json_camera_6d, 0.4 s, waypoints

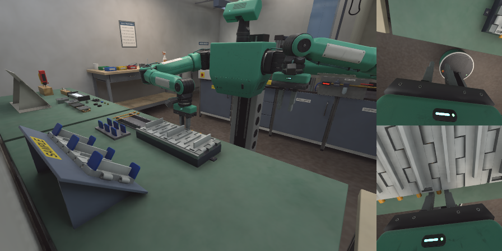R -16 14 935, 0 92 39, -75 -25 61, 26. L 356 -69 695, 0 92 38, -76 -25 60, 26. Base. Camera 409, 0 -93 -38
{"right": {"position": [-0.016, 0.014, 0.935], "rotation": [-0.658, 0.293, -0.694, -0.753, -0.252, 0.608], "gripper": 0.026}, "left": {"position": [0.356, -0.069, 0.695], "rotation": [-0.654, 0.286, -0.700, -0.756, -0.251, 0.604], "gripper": 0.026}, "base": [0.000, 0.000, 0.000]}

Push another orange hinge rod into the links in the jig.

{"right": {"position": [-0.018, -0.031, 0.942], "rotation": [-0.663, 0.289, -0.691, -0.748, -0.252, 0.613], "gripper": 0.026}, "left": {"position": [0.356, -0.069, 0.695], "rotation": [-0.654, 0.286, -0.700, -0.756, -0.250, 0.604], "gripper": 0.026}, "base": [0.000, 0.000, 0.000]}
